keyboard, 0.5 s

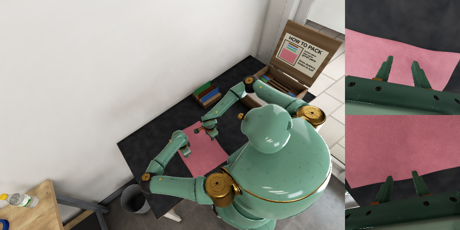R 33 1147 550, 0 100 0, -51 0 86, 43. L -136 1146 447, 0 100 -1, -50 1 87, 43. Base. Camera 1203, -16 83 54, 98 19 0

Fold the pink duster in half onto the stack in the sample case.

R> f17 L> f17
